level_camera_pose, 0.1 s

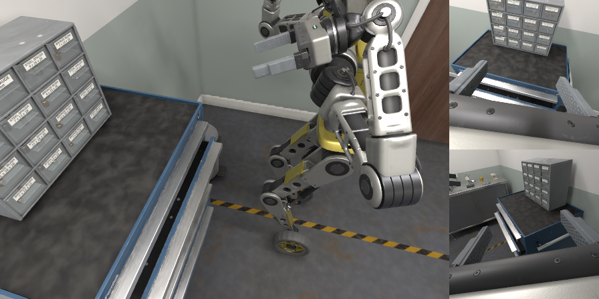R 73 278 975, -63 16 -76, -77 -10 62, 110. L 68 268 481, -93 35 5, 11 13 99, 110. Camera 793, 0 74 67, 100 0 0
R518569494437516424423490562110 L517567370407535505511513599110

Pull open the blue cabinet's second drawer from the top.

R518564494 L517561370
